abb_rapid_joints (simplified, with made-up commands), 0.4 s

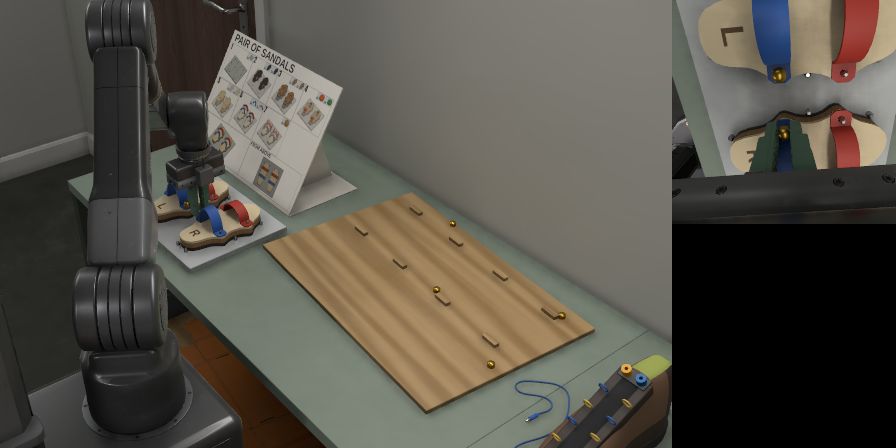R joints -57 57 71 0 51 -34, 433 459 64, 0 0 -100, 100 2 0, 12. Torso joints 496. Base. Camera -298 -968 1071, 50 66 -55, 79 -61 -1
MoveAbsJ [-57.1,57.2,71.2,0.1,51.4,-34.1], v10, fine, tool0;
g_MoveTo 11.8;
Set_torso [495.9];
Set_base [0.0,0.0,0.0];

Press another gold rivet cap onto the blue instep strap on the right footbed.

MoveAbsJ [-57.1,58.7,71.1,0.1,50.0,-34.1], v30, fine, tool0;
g_MoveTo 0.0;
Set_base [-0.1,0.2,0.0];
